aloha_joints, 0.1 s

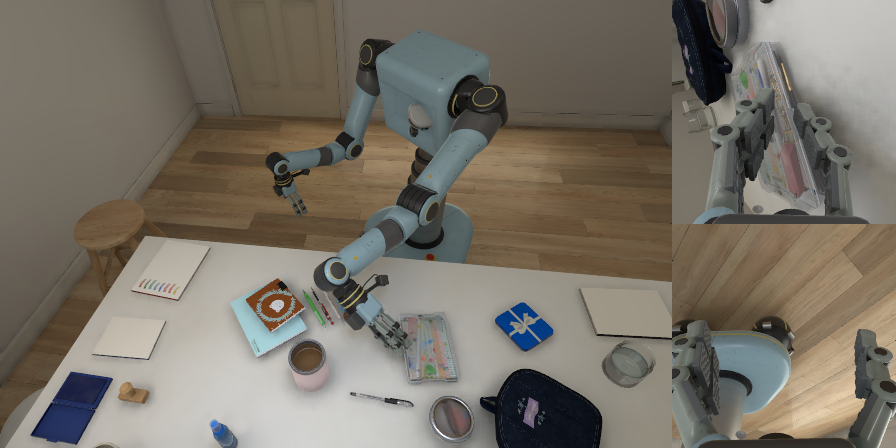R joints 30 0 89 0 -116 0, 489 -241 546, -14 0 -99, 0 -100 0, 104. L joints 73 11 35 -51 -100 0, 643 541 769, -23 79 -57, 19 -54 -82, 18. Torso joints 223. Camera 965 844 1632, -36 -59 -72, -81 58 -7
[1.273, 0.193, 0.613, -0.883, -1.742, -0.002, 0.17, 0.523, -0.002, 1.546, -0.005, -2.018, 0.000, 1.00, 0.223]

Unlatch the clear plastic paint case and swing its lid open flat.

[1.218, 0.223, 0.804, -0.789, -1.790, -0.045, 0.00, 0.523, -0.001, 1.545, -0.005, -2.017, 0.000, 1.00, 0.223]
